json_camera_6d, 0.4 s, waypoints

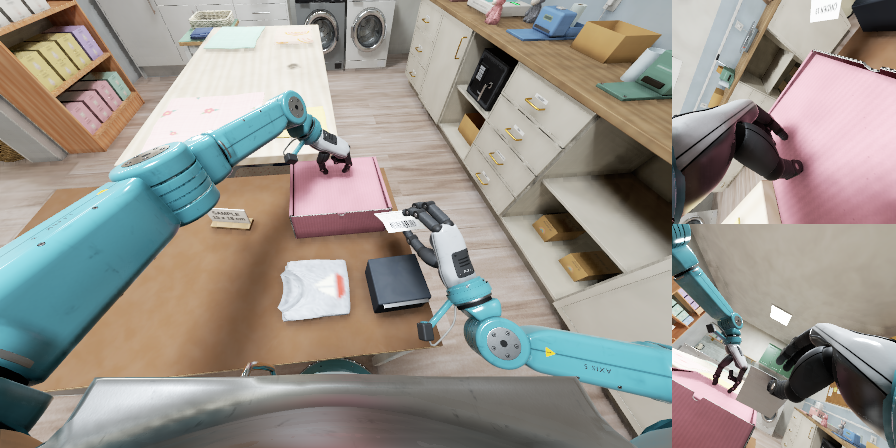R 143 -3 436, -39 -45 80, -4 -86 -50, 27, tips 15 26 124, 21 67 125, 4 67 126. L -2 -158 654, 0 40 92, -99 10 -5, 24, tips 15 -19 125, 15 -74 126, 6 -44 74. Base. Head 0 54. Camera 1364, 0 -58 -81
{"right": {"position": [0.143, -0.003, 0.436], "rotation": [-0.920, 0.226, -0.320, -0.038, -0.864, -0.502], "gripper": 0.027, "thumb": [0.015, 0.026, 0.124], "index": [0.021, 0.067, 0.125], "middle": [0.004, 0.067, 0.126]}, "left": {"position": [-0.002, -0.158, 0.654], "rotation": [0.106, 0.913, -0.394, -0.994, 0.096, -0.046], "gripper": 0.024, "thumb": [0.015, -0.019, 0.125], "index": [0.015, -0.074, 0.126], "middle": [0.006, -0.044, 0.074]}, "base": [0.000, 0.000, 0.000], "head": [-0.002, 0.949]}

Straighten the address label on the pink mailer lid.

{"right": {"position": [0.137, -0.008, 0.439], "rotation": [-0.921, 0.226, -0.318, -0.038, -0.863, -0.503], "gripper": 0.026, "thumb": [0.015, 0.026, 0.124], "index": [0.021, 0.067, 0.125], "middle": [0.004, 0.068, 0.126]}, "left": {"position": [-0.003, -0.159, 0.654], "rotation": [0.106, 0.913, -0.394, -0.994, 0.095, -0.046], "gripper": 0.024, "thumb": [0.015, -0.019, 0.125], "index": [0.015, -0.074, 0.126], "middle": [0.006, -0.044, 0.074]}, "base": [0.000, 0.000, 0.000], "head": [-0.002, 0.949]}
